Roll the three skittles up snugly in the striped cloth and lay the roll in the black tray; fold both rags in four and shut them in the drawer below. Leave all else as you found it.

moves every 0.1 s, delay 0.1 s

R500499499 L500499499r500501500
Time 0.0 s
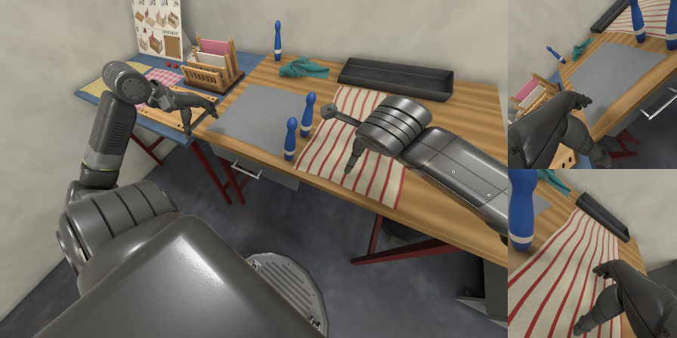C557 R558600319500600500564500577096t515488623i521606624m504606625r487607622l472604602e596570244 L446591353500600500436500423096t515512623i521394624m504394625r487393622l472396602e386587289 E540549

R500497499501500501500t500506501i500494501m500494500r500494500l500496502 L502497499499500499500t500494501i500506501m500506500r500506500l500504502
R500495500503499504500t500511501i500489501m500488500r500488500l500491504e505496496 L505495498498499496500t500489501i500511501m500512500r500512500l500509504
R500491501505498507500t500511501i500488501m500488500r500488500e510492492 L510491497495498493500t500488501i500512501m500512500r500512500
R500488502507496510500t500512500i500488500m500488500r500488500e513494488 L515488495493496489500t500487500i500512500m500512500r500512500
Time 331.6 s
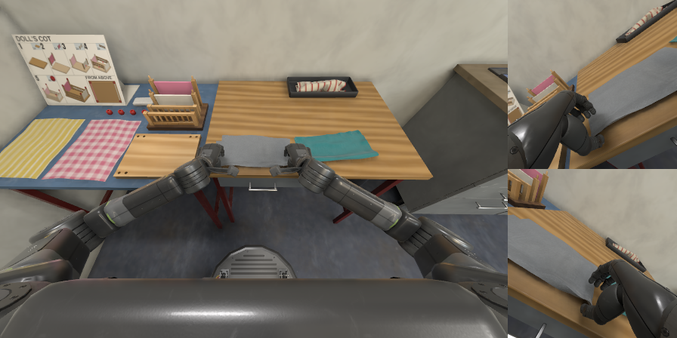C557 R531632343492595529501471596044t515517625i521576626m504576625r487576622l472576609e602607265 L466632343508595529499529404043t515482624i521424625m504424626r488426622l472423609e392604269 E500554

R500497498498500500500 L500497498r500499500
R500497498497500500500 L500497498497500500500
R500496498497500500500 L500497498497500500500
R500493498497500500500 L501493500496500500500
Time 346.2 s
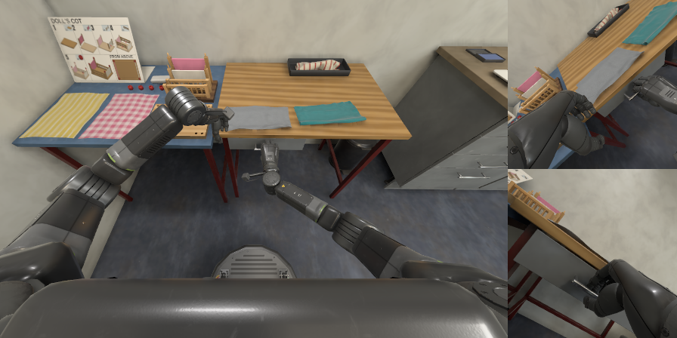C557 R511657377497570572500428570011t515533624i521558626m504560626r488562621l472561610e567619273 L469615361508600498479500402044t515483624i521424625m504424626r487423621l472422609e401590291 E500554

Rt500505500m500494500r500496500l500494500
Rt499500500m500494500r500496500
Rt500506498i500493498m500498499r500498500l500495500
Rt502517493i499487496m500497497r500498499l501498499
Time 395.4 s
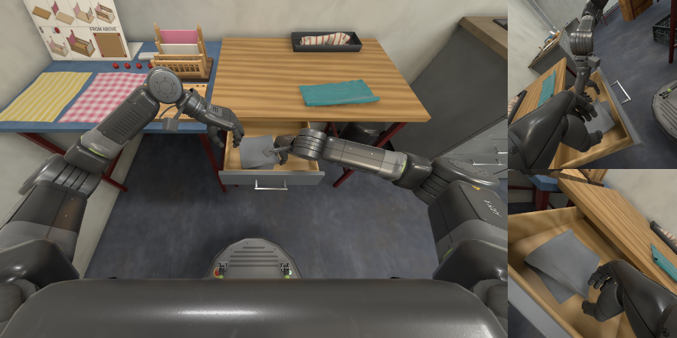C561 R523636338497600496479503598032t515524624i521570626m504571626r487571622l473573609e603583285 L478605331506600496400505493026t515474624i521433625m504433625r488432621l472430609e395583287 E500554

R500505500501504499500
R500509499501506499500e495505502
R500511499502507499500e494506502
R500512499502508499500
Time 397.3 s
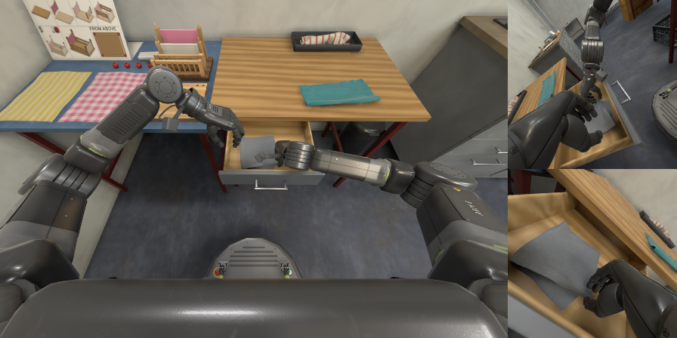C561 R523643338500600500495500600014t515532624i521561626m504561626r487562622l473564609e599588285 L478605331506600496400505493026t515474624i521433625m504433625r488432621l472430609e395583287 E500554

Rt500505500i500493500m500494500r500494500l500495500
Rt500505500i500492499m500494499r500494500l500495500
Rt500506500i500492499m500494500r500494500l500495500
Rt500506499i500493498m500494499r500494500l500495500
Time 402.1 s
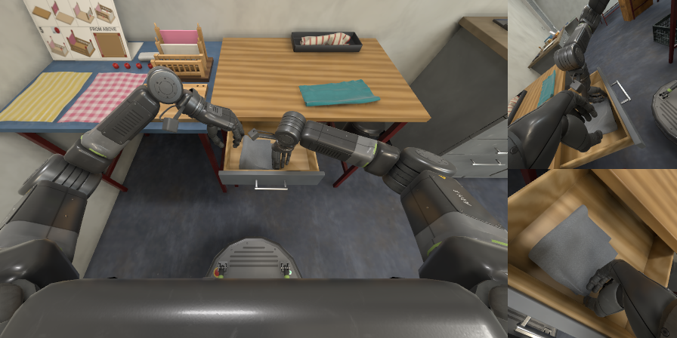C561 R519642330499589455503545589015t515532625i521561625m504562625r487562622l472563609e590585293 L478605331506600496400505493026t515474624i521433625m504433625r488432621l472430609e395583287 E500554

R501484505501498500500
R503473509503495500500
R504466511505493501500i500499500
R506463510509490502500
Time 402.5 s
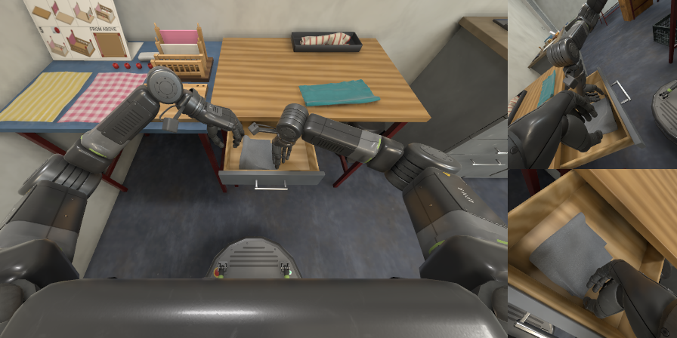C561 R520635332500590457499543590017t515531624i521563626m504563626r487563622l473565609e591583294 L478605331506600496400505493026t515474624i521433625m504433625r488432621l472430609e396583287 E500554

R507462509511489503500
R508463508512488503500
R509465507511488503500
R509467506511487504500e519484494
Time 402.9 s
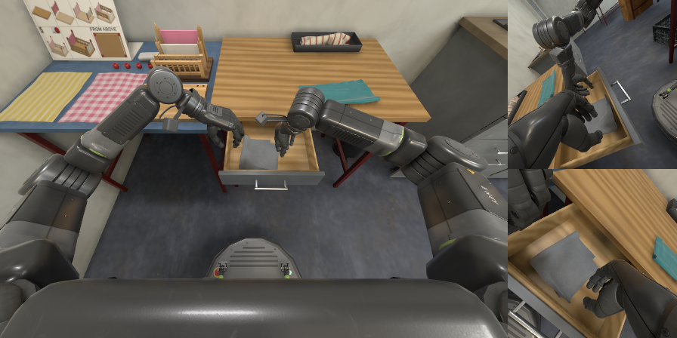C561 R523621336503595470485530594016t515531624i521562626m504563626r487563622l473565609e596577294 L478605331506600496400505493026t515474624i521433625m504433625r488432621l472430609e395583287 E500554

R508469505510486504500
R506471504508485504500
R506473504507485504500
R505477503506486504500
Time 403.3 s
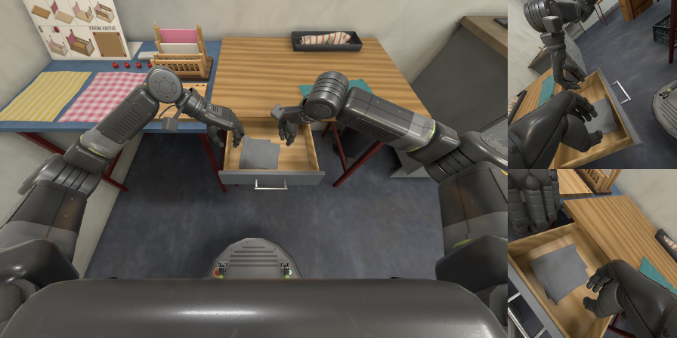C561 R525609339502598483466517592016t515531624i521562626m504563626r487563622l473565609e603571291 L478605331506600496400505493026t515474624i521433625m504433625r488432621l472430609e395583287 E500554

R504481502505488503500
R503487501504491502500
R502492500502494502500
R501496500501497501500
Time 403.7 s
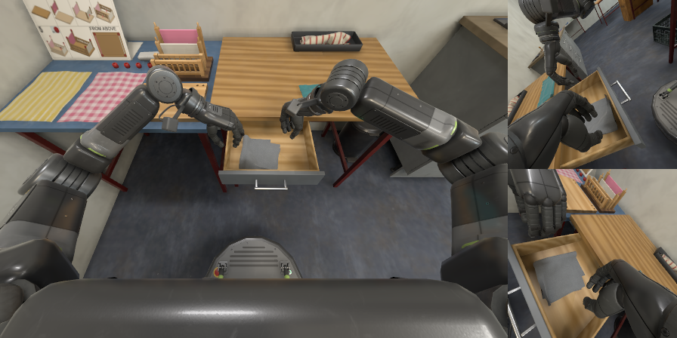C561 R527603340501599490452509587016t515531624i521562626m504563626r487563622l473565609e607568288 L478605331506600496400505493026t515474624i521433625m504433625r488432621l472430609e395583287 E500554

R500498499
hold
hold
B501498500
B504493501
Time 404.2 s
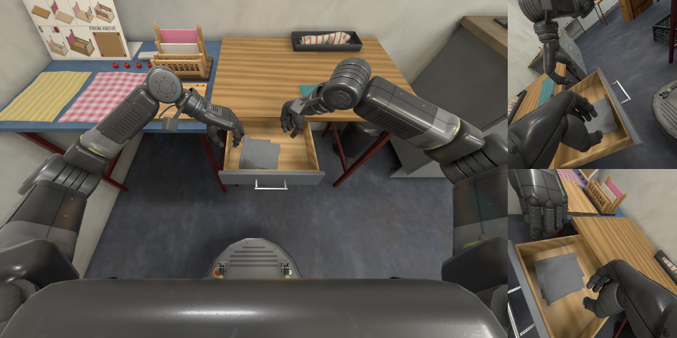C561 R527603340500599490450509586016t515531624i521562626m504563626r487563622l473565609e608568288 L478605331506600496400505493026t515474624i521433625m504433625r488432621l472430609e395583287 E500554

B508485502
B512476504
B516468505
B520460506
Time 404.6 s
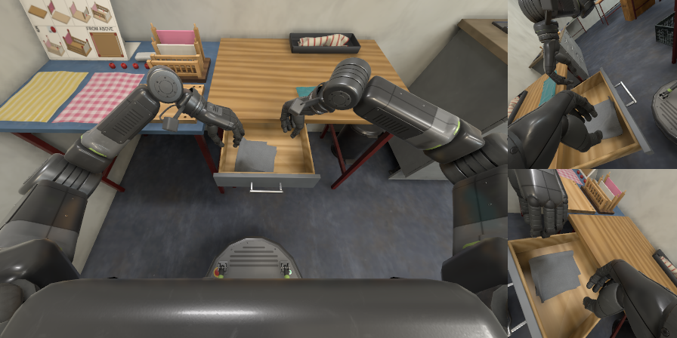C561 R528602341500599490450509586016t515531624i521562626m504563626r487563622l473565609e607568287 L479605331506600496400506493026t515474624i521433625m504433625r488432621l472430609e395583287 E500554

B523454507
B526449508
B528445508
B530441508
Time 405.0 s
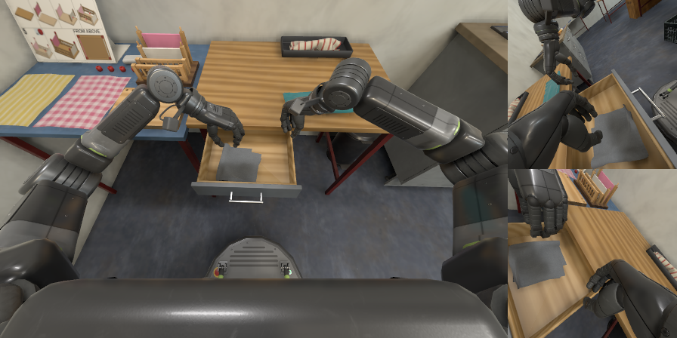C561 R527603341500599490450509586016t515531624i521562626m504563626r487563622l473565609e605568286 L478605331506600496400505493026t515474624i521433625m504433625r488432621l472430609e393583287 E500554

B531439509
B532437510
B533436510
B533436510
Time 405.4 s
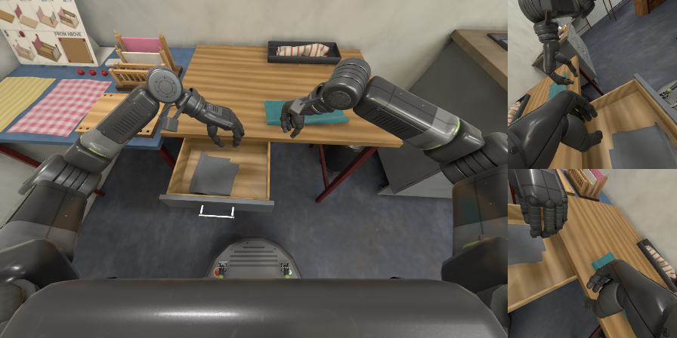C561 R527603341500599490450509586016t515531624i521562626m504563626r487563622l473565609e604568286 L478605331506600496400505493026t515474624i521433625m504433625r488432621l472430609e392583286 E500554

B532438509
B530441509
B528445508
B526449508
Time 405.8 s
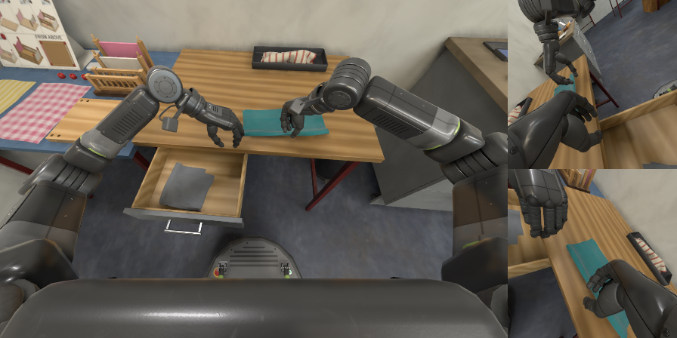C561 R527603340500599490450509586016t515531624i521562626m504563626r487563622l473565609e604568286 L478605330505600495400505493026t515474624i521433625m504433625r488432621l472430609e392583286 E500554

B523455507
B519461506
B516469504
B512477503
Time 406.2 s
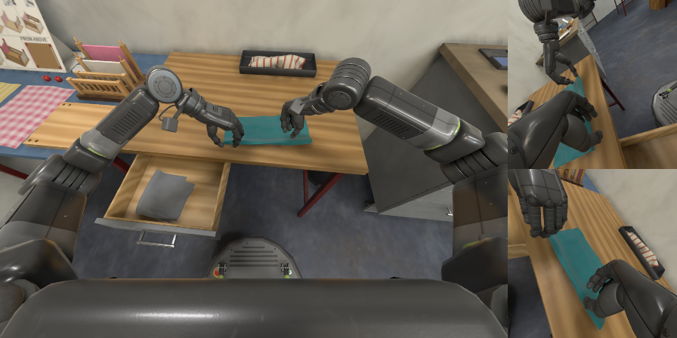C561 R527603340500599490450509586016t515531624i521562626m504563626r487563622l473565609e605568286 L478605330505600495400505493026t515474624i521433625m504433625r488432621l472430609e393583286 E500554

B508485502
B503492502
hold
hold
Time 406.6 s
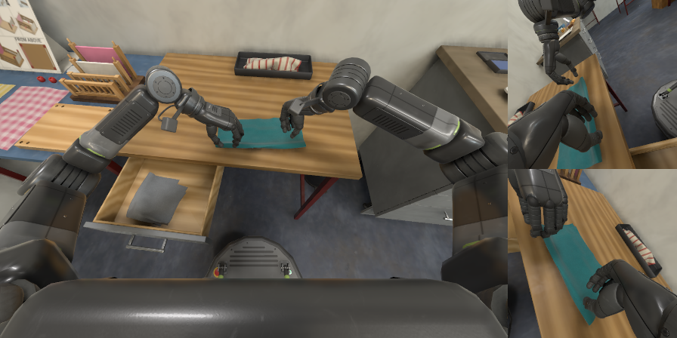C561 R526603340500599490450509586016t515531624i521562626m504563626r487563622l473565609e607568287 L478605330505600495400505493026t515474624i521433625m504433625r488432621l472430609e394583287 E500554

hold
hold
hold
hold
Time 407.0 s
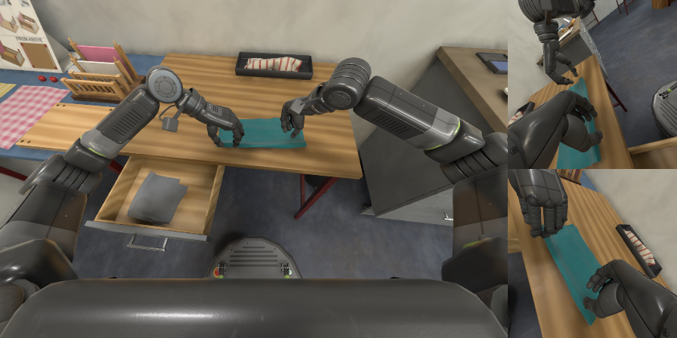C561 R527603340500599490450509586016t515531624i521562626m504563626r487563622l473565609e608568288 L478605331506600496400505493026t515474624i521433625m504433625r488432621l472430609e395583287 E500554

L500499499
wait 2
R499499504500497500500t500499500i500502500m500501500r500501500l500501500 L503499501t500502500i500498500m500498500r500498500l500498500
R498499509501494501500t500493500i500507500m500507500r500507500l500507500 L506499502t500507500i500493500m500492500r500493500l500492500
R496499516502490501500t500488500i500513500m500512500r501509500l500511500 L510499505501501501500t500508500i500492500m500491500r500492500l500491500
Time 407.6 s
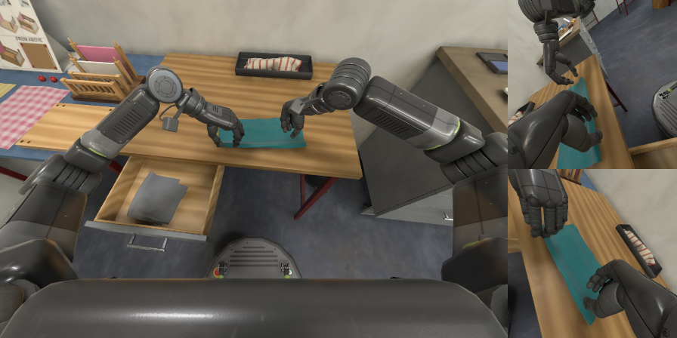C561 R527603341500599490449509586017t515531624i521562626m504563626r487563622l473565609e607568288 L479605331506600496400505493027t515474624i521432625m504432625r488431621l472430609e396583288 E500554

R494500520502487501500t500488500i500512500m500512500r501510500l500511500 L512499507
R492500524502484501500r500508500l500507500 L515498508502501501500i500497500
R492500525502483501500 L516499508
R490500523503482502500 L518499507502501501500t500501500
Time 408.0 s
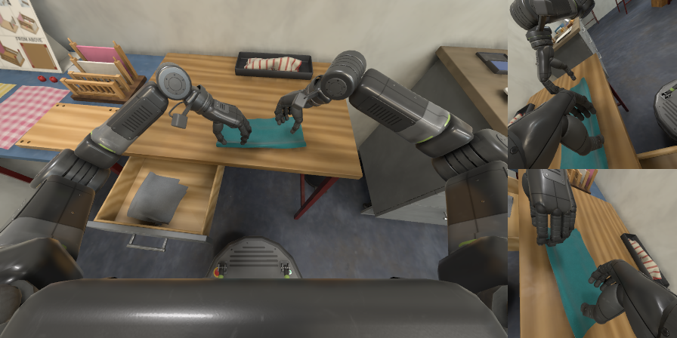C561 R525603348500600492436507577042t515519624i521576626m504576626r488574622l473578609e604568291 L483605333504600497400504494043t515482624i521424625m504424625r488424621l472421609e400583291 E500554

R490501521503482502500 L518499507
R488502518503482502500 L518499506
R488502516502482501500 L517500506
R486503513502482501500 L517501506501501500500
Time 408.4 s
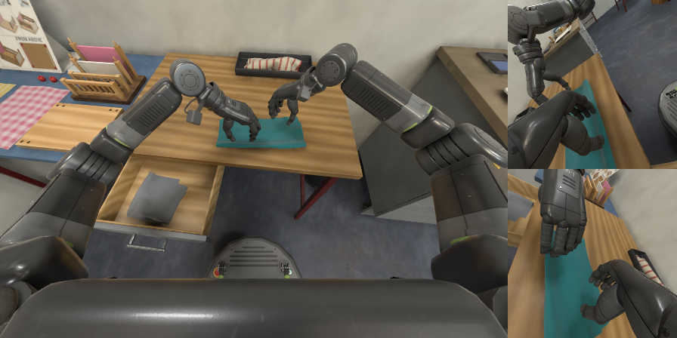C561 R521604357500600494420503559044t515517624i521576626m504577626r487577622l473578609e598569295 L490605336503600498400503495044t515482624i521424625m504423625r488423621l472421609e406582295 E500554

R486504512502482501500 L517502506
R485506510501482501500 L517503506
R484508510501482502500 L517504506
R483509509501482502500 L517505505
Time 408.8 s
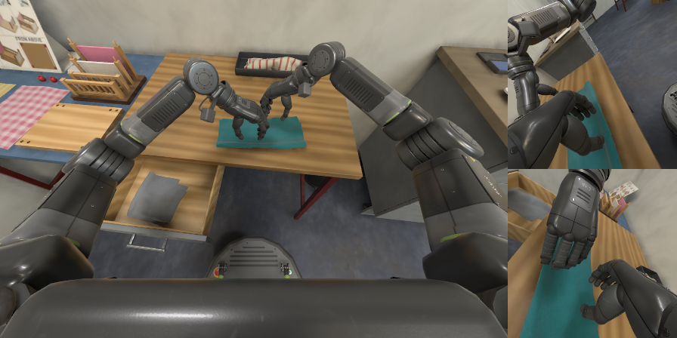C561 R516606362500600496408501538044t515517624i521576626m504577626r487577622l473578609e589570300 L497606339503600498400503496044t515482624i521424625m504423625r488423621l472421609e412583298 E500554

R483511509501483501500 L518506504500501499500
R485510507501484501500 L516506503
R486510505500486501500 L513505503
R490507503500490501500 L510504502
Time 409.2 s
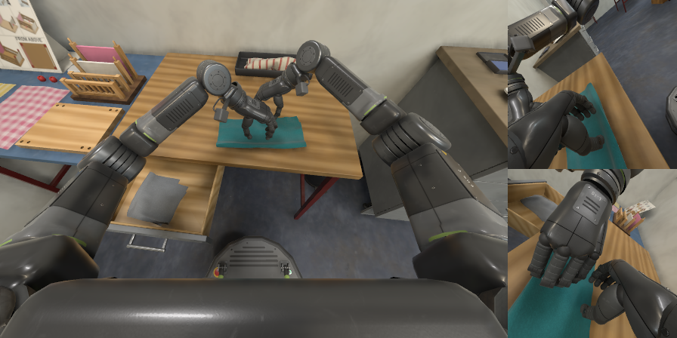C561 R509610366498600497401499516044t515517624i521576626m504577626r487577622l473578609e578571304 L503609341504600498400504497044t515483624i521424625m504423625r488423621l472421609e418583299 E500554

R493504501501493500500 L507502501
R497501500
hold
R499499499500500500500 L500499499
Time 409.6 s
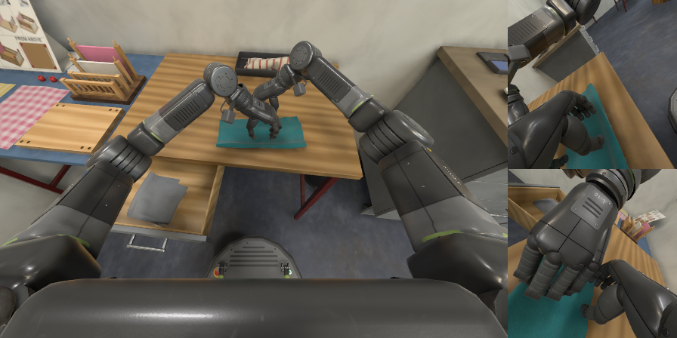C561 R507613367498600497400498506044t515517624i521576626m504577626r487577622l473578609e572571305 L506610342504600498400504497044t515483624i521424625m504423625r488423621l472421609e421584300 E500554

R500499499
hold
R500500499 L500500499
R500501499 L500502499
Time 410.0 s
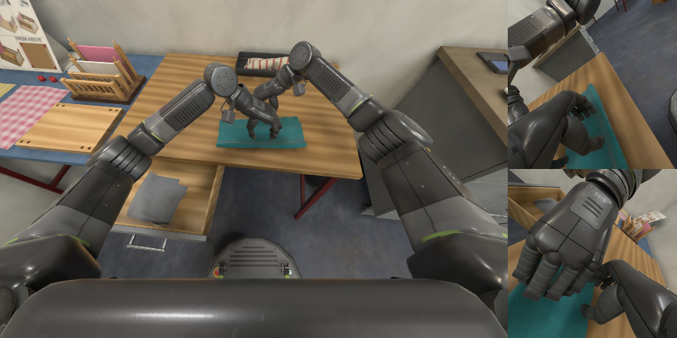C561 R506613367498600497400498506044t515517624i521576626m504577626r487577622l473578609e572571305 L506610342504600498400504497044t515483624i521424625m504423625r488423621l472421609e421584300 E500554

R500503499501500500500 L500505499501500501500
R500505498502500500500 L500508499
R500507498503500500500 L500510498502500501500
R500508498503500500500 L500511498502500501500
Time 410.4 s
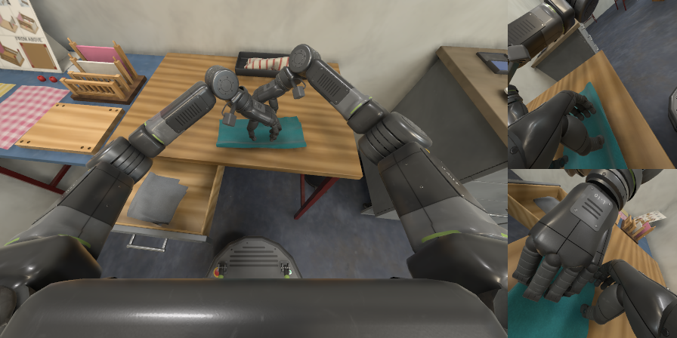C561 R506614367498600498400498505044t515517624i521576626m504577626r487577622l473578609e572572305 L506613342503600499400503497044t515483624i521424625m504423625r488423621l472421609e421584300 E500554

R500507499503500500500 L500510499502500501500
R500506499e502501499 L500509499502500501500
R500505499502500500500 L500508499
R500503499 L500506499501500500500
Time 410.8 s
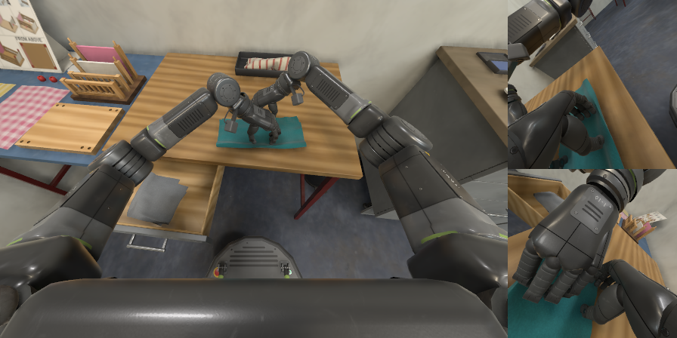C561 R506618367498600501400498505044t515517624i521576626m504577626r487577622l473578609e574574304 L506617342502600502400502497044t515483624i521424625m504423625r488423621l472421609e421586299 E500554

R500502498
L499501499
R500501499
hold
hold
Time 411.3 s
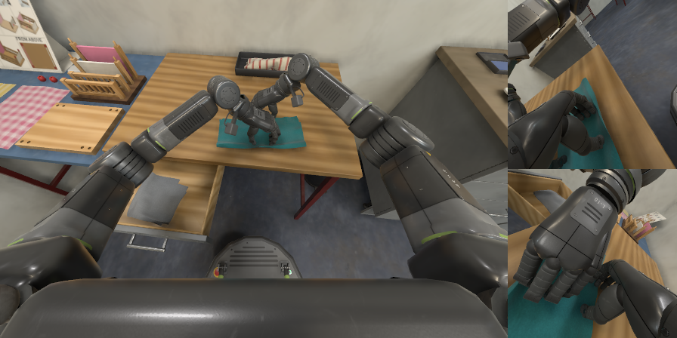C561 R506618367498600503400498505044t515518624i521576626m504577626r487577622l473578609e574574304 L506618342502600502400502497044t515482624i521424625m504423625r488423621l472421609e421587299 E500554

Rt500505500i500494500m500494500r500494500l500496500 L500501499t500495500i500505500m500505500r500505500l500505500
hold
Rt500505500i500494500m500494500r500494500l499496500 Li500505500m500505500l500505500
Rt500505500i500494500m500494500r500494500l499496500 Lt500496500i500505500m500505500r500504500l500505500
Ri500494500m500494500r500494500l500496500 Li500505500m500505500r500504500l500505500
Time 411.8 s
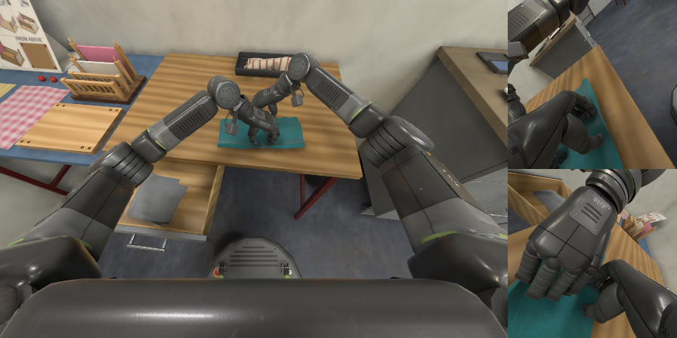C561 R506618367498600503400498505035t515520624i521571626m504571626r487571622l473575609e574574304 L506618342502600502400502497036t515479624i521428625m504428625r488428621l472426609e421587299 E500554

Rt500505500i500494500m500494500r500494500l500495500 Lt500496500i500505500m500505500r500504500l500505500
Rt500505500i500494500m500494500r500494500l500495500 Lt500496500i500505500m500505500r500504500l500505500
R500502499500500500500t500505500i500494500m500494500r500494500l500495500 Lt500496500i500505500m500505500r500504500l500505500
Rt500506500i500493500m500494500r500494500l500494500 Lt500495500i500505500m500506500r500504500l501505500
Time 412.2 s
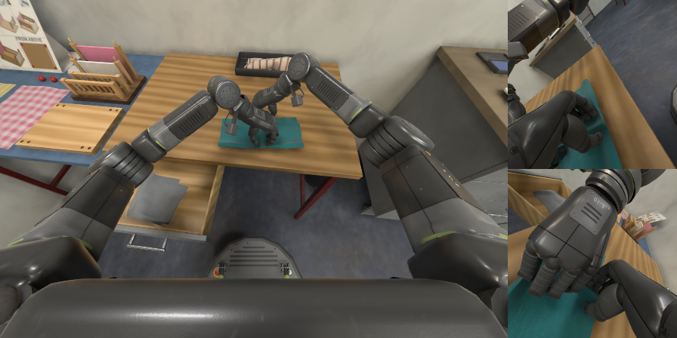C561 R506618367498600503400498505025t515524625i521564626m504564626r487563622l472569609e574574304 L506618342502600502400502497028t515476624i521434625m504434626r488433621l472432609e421587299 E500554

Rt500506500i500493500m500494500r500494499l500494500 Lt500495500i500506500m500506500r500504500l501505500
Rt500507499i500493499m500494499r500494499l500494500 Lt501495500i500506500m500506500r500504500l500505500
Rt500507499i500493499m500494499r500494500l500494500 L499502499t501495500i500506500m500506500r500504500l500505500
R499502499t500507499i500494499m500494499r500495500l500494500 Lt500495500i500506500m500506500r500504500l500505500
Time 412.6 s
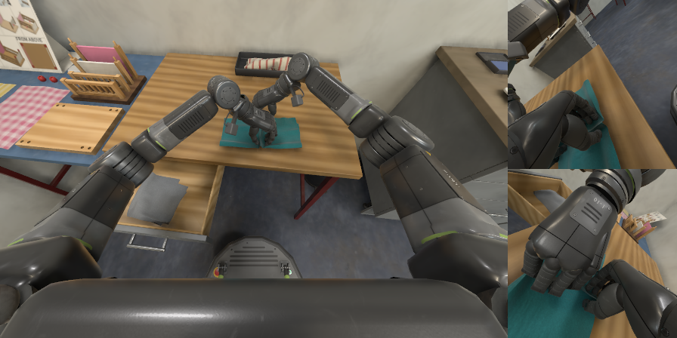C561 R506618368498600503400498505013t515528625i521555626m504556626r487556621l472562609e574574304 L506618342502600503400502497016t515472624i521440626m504440626r488438621l473439609e421587299 E500554

Rt500506500i500495499m500495500r500495500l500494500 L499502499t500495500i500506500m500506499r500504500l500505500
Rt500506500i500495499m500495500r500495500l500494500 Lt500494500i500507500m500507499r500504500l500505500
Rt500502500i500495499m500495500l500494500 Lt500493500i500507499m500507499r500504500l500505500
Rt500509498i499496499m500498499l500495500 Lt500492499i500508498m500506499r500504500l500505500
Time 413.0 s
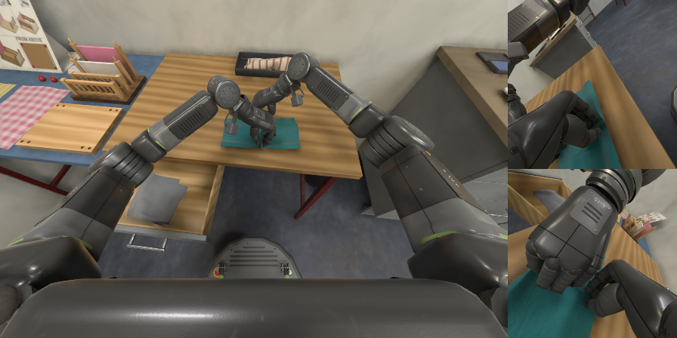C561 R506618368498600503400498505004t515531625i522551625m504550625r487549622l472554610e574574305 L506618342502600503400502497007t515468625i521446626m504446626r488443621l472445609e421587299 E500554

Rt501516495i499493497m501497498 Li500505499m500503499r500507500l500505500
Rt502521494i499491497m501496498 Lt502487497i500507498m501505498r500508500
R500502499t502519494 L499503499500500501500t502481494i499509497m501507497
Lt502480493i499510496
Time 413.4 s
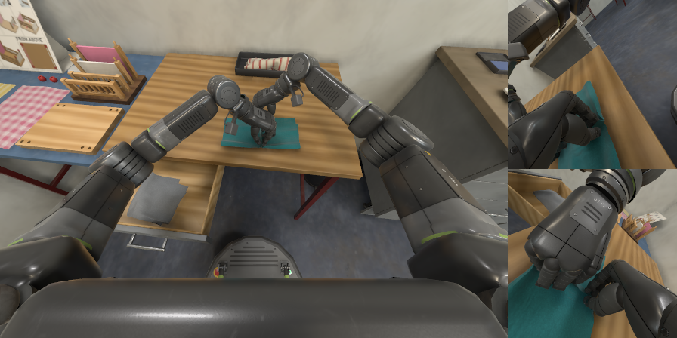C561 R506618368498600503400498505000t515535624i522549625m504549625r487547622l472549610e574574305 L506618342502600503400503497003t514467626i521450625m503447627r487450622l472451609e421587299 E500554

hold
Lt502480493m501506497
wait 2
Lm500505498
R501501498 L499501499
R501499498 L499499499
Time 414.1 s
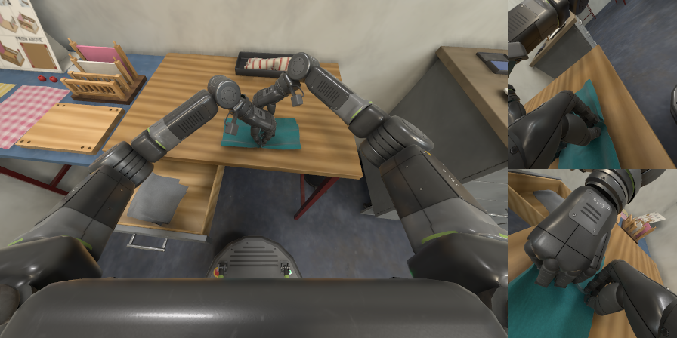C561 R506618368498600503400498505000t515536624i522549625m504550626r487547622l472549610e574574305 L506618342502600503400502497001t514467625i522452625m504451626r487453621l472452609e421587299 E500554

R501495499 L500495499
R500490499 L500490499
R500485499 L500484498
R500482498m500495497 L500482498
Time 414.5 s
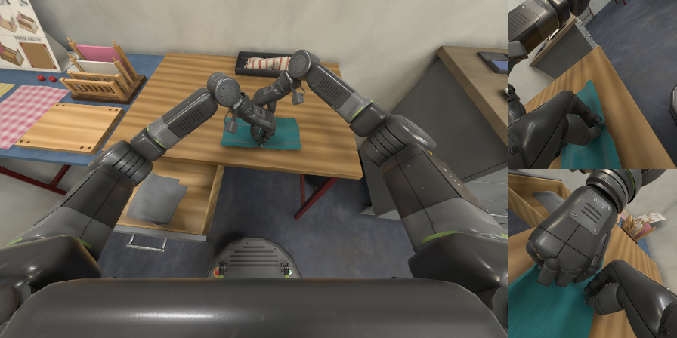C561 R506616367498600502400498505000t515537624i523550625m504549626r487547622l472549610e574573304 L506616342501600503400502497000t514467625i522452625m504450626r487453622l472452609e421586299 E500554

R500481499 L500481499
R499481499 L500482499
R499482499 L500482499
R500482499 L500482499
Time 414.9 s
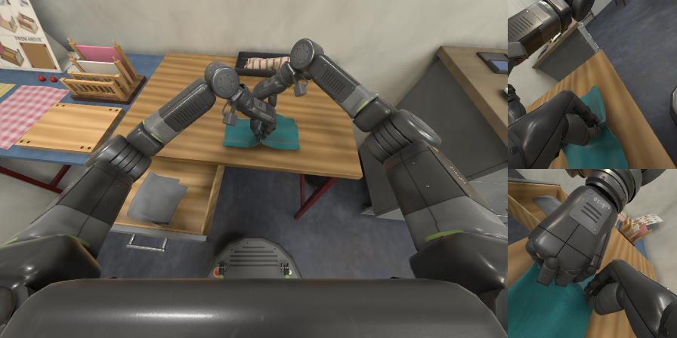C561 R506609367498600502400498505000t515537624i523550626m504549626r487547622l472549610e575570305 L506609342502600503400502497000t514467625i522452625m504450626r487453622l472452609e421583300 E500554

R500482499 L500482499
R500482499 L500482499
R500483499 L500482499e500489505
R500485499 L500484499
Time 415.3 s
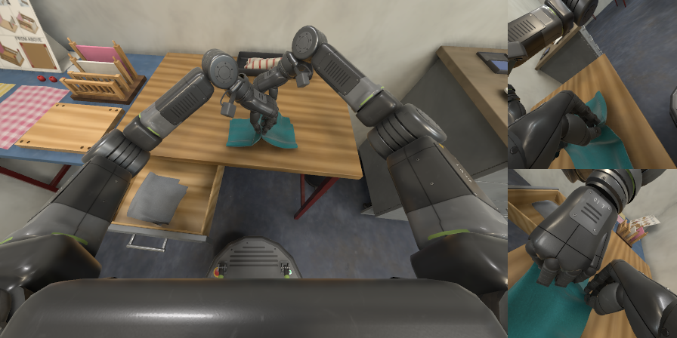C561 R506602367498600502400498505000t515537624i523550626m504549626r487547622l472549610e575567306 L506602342502600503400502497000t514467625i522452625m504450626r487453622l472452609e421580302 E500554

R500488499 L499488499
R500491499 L500491499
R500494499 L500494499
hold
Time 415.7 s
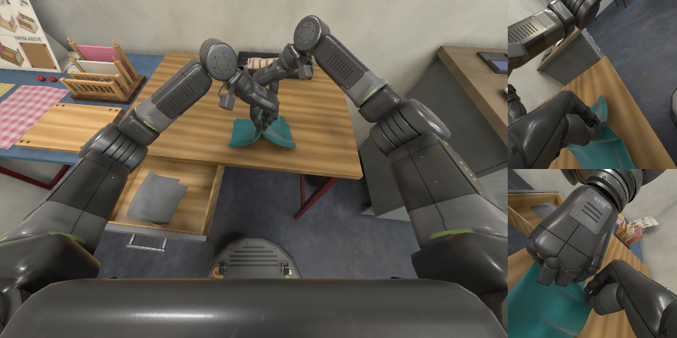C561 R506598367498600502400498505000t515537624i523550626m504549626r487547622l472549610e575565306 L506598342502600503400502497000t514467625i522452625m504450626r487453622l472452609e421577303 E500554

hold
hold
R500494499 L500495499
R500489499 L500490499
R499481499e500488502 L500482499
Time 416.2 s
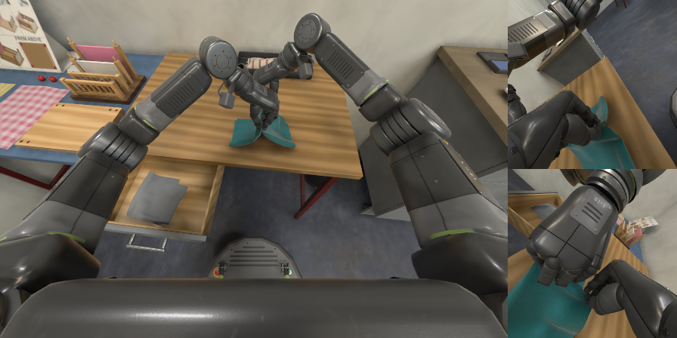C561 R506597367498600502400498505000t515537624i523550626m504549626r487547622l472549610e575565306 L506597342502600502400502497000t514467625i522452625m504450626r487453622l472452609e421577303 E500554

R499477499 L500476499
R500472499 L500472499
R500471499 L500470499
R500469499 L499470499
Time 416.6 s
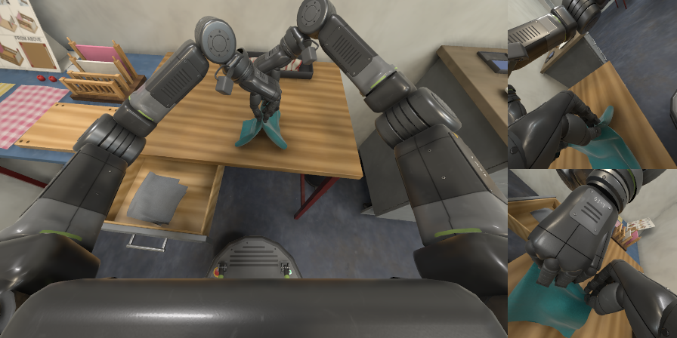C561 R506588367498600502400498505000t515537624i523550626m504549626r487547622l472549610e575560307 L506588342502600503400502497000t514467625i522452625m504450626r487453622l472452609e422573305 E500554

R500470499 L499470499
R500472498 L500473498
R500477498 L500476498
R500482499 L500482499
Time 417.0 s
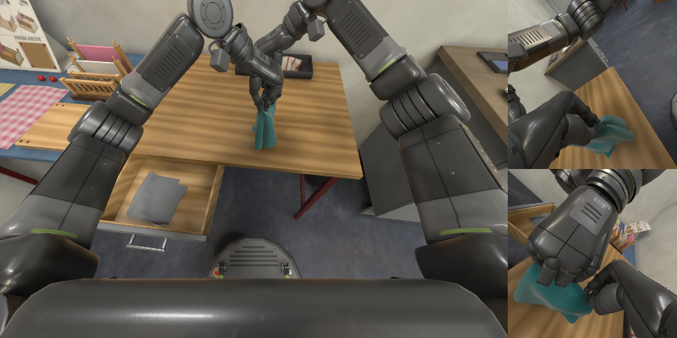C561 R506578367498600502400498505000t515537624i523550626m504549626r487547622l472549610e574554308 L506578342502600503400502497000t514467625i522452625m504450626r487453622l472452609e423567307 E500554

R500488499 L500488499
R500493499 L500494499
hold
hold
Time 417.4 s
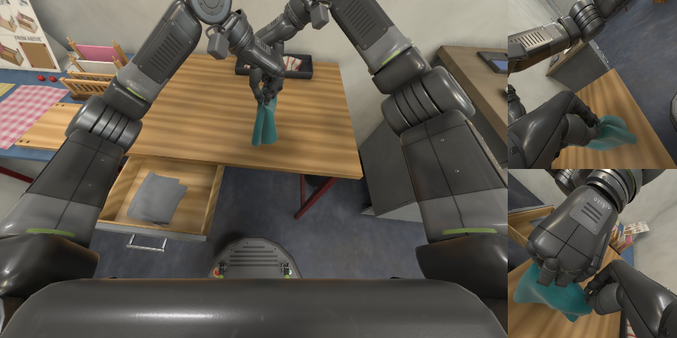C561 R506574367498600502400498505000t515537624i523550626m504549626r487547622l472549610e573552308 L506574342502600503400502497000t514467625i522452625m504450626r487453622l472452609e424564308 E500554

hold
hold
hold
hold
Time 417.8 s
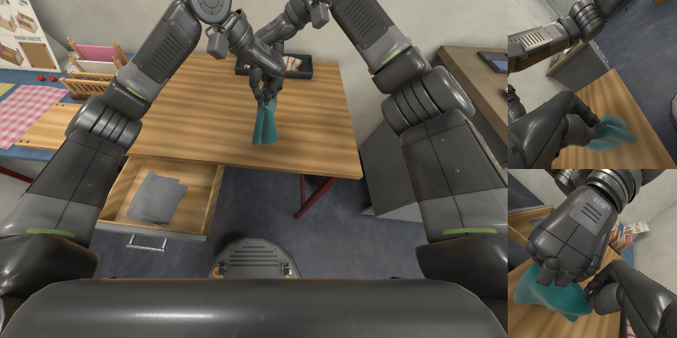C561 R506574367498600502400498505000t515537624i523550626m504549626r487547622l472549610e573551308 L506574342502600503400502497000t514467625i522452625m504450626r487453622l472452609e424564308 E500554

hold
hold
hold
hold
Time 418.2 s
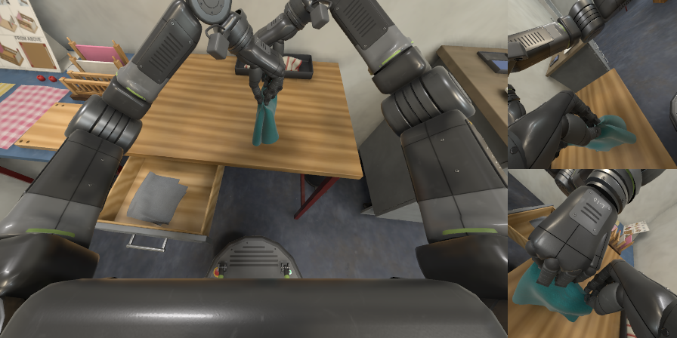C561 R506574367498600502400498505000t515537624i523550626m504549626r487547622l472549610e573552308 L506574342502600503400502497000t514467625i522452625m504450626r487453622l472452609e424564308 E500554

hold
B498504499
B494511498
L498498498 B488520497
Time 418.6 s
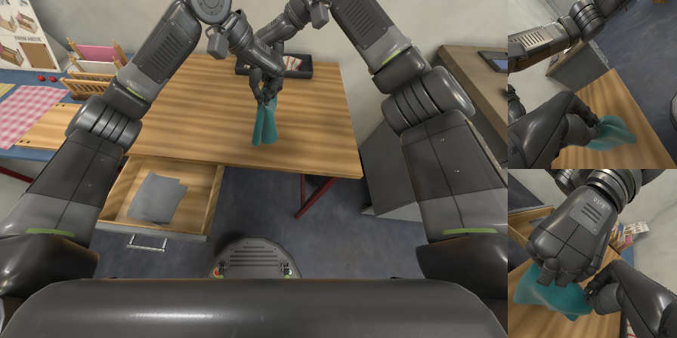C561 R506574367498600502400498505000t515537624i523550626m504549626r487547622l472549610e573551308 L506574342501600502400501497000t514467625i522452625m504450626r487453622l472452609e424564307 E500554

B483528496
B479536494
B475543493
B471549492
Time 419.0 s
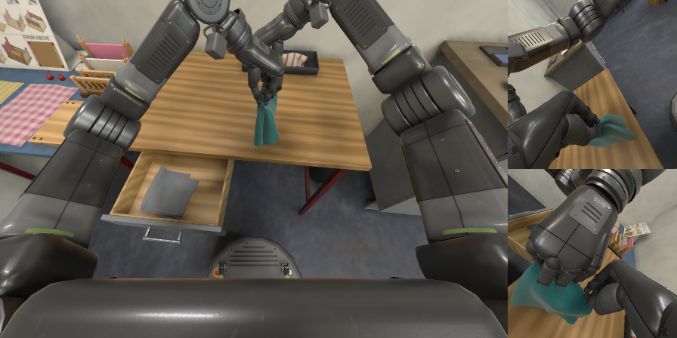C561 R506573367498600503400498505000t515537624i523550626m504549626r487547622l472549610e575551310 L506573341501600503400502497000t514467625i522452625m504450626r487453622l472452609e425564309 E500554

B468554491
B467558490
B465560490
B464562490
